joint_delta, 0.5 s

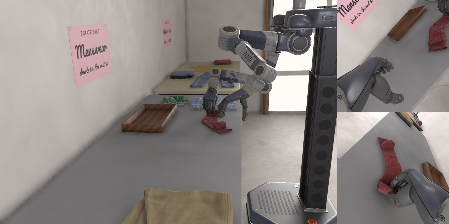R joints 1 18 1 83 35 -91 -74, 461 -111 796, 0 -2 -100, 25 97 -2, 4, tips 15 40 122, 21 59 125, 4 60 124, -13 57 121, -27 58 109. L joints 5 95 114 111 -58 -98 -140, 363 395 932, 8 -3 -100, -93 36 -8, 76, tips 15 -1 124, 21 -93 126, 4 -92 125, -13 -92 122, -27 -91 109. Torso joints 600. Base. Camera 422 1674 1357, 17 -94 -30, -99 -16 -5

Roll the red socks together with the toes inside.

R460554447495395447580496t501506498i500497499m500499500r500500500l500500500 L500500500500500500500499t500500500i500500500m500500500r500500500l499497499 B500500500
